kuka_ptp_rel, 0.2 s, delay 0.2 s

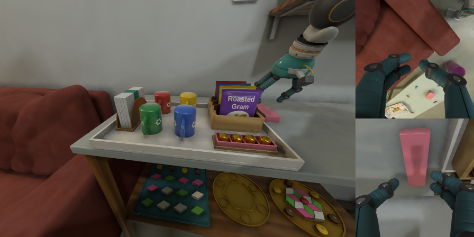R joints 71 105 -68 121 67 -56 -15, 465 -454 63, 37 -18 -91, 44 90 0, 53, tips 0 -36 146, 12 34 147, -12 35 147. L joints 65 101 -28 111 104 -97 48, 419 401 206, 1 0 -100, -97 -24 -1, 13, tips 0 16 146, 12 -14 147, -12 -14 147. Torso joints 415. Base. Head -18 28. Camera 187 -28 193, 84 -27 -47, -31 -95 0

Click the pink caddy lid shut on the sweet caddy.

R: PTP_REL {A1 3.07, A2 -2.39, A3 -3.17, A4 -4.61, A5 6.45, A6 -1.25, A7 -5.66}
R: GRIP(53.3)
L: PTP_REL {A1 0.04, A2 0.10, A3 0.07, A4 0.01, A5 0.09, A6 -0.01, A7 -0.01}
L: GRIP(12.9)
